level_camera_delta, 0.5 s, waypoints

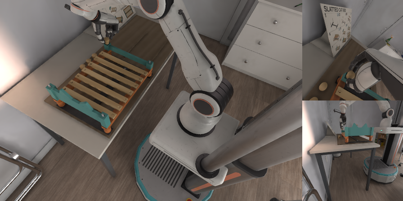R -208 680 848, 0 100 -1, 48 1 88, 34, tips 21 38 176, 34 93 178, 8 94 178, -14 56 92, -30 55 84. Base. Camera 1617, 7 84 54, 100 -8 0

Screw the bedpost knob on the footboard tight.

R500499499502408501491t500504500i500496500m501494500r500501502l500501499 B500500500
